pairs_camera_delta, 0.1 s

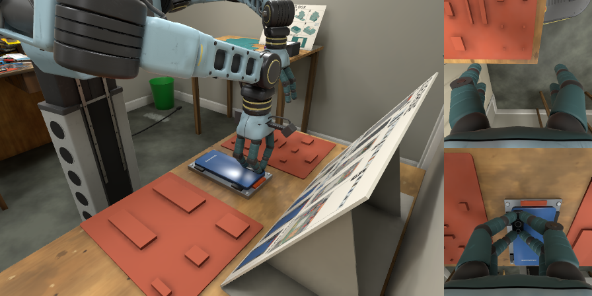R 75 36 649, 1 86 51, -64 40 -66, 3, tips 19 -9 131, 19 10 131, -19 10 131, -19 -9 131. L 156 -173 859, 1 86 51, -77 -31 56, 112, tips 18 66 131, 19 -66 131, -19 -66 131, -19 66 131. Base. Camera 405, -2 -86 -51

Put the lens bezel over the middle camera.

R: position x=+0 y=+0 z=+0 grip=-1 thumb thumb_x=+0 thumb_y=-2 thumb_z=+0 index index_x=+0 index_y=+1 index_z=+0 middle middle_x=+0 middle_y=+1 middle_z=+0 ring ring_x=+0 ring_y=-2 ring_z=+0 | L: position x=+0 y=+0 z=+0 rotation rx=+0.1 ry=+0.0 rz=+0.0 thumb thumb_x=+0 thumb_y=+0 thumb_z=+0 index index_x=+0 index_y=+0 index_z=+0 middle middle_x=+0 middle_y=+1 middle_z=+0 ring ring_x=+0 ring_y=-1 ring_z=+0 | base forward=+0 left=+0 turn_left=+0.0
